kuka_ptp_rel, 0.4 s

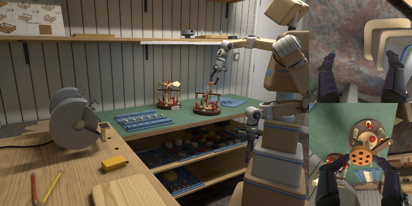R joints 105 30 -108 82 -63 11 10, 511 -210 1013, 21 22 -95, -71 70 0, 51, tips 0 -33 146, 0 34 146. L joints -34 -7 0 115 32 -78 55, 130 291 704, 0 0 -100, 0 -100 0, 126, tips 0 75 146, 0 -74 147. Torso joints 557. Base. Camera -5 1439 1263, 53 -81 -24, -84 -55 -1

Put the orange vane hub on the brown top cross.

R: PTP_REL {A1 0.58, A2 -10.38, A3 1.41, A4 -8.50, A5 -1.47, A6 2.79, A7 0.47}
R: GRIP(36.3)
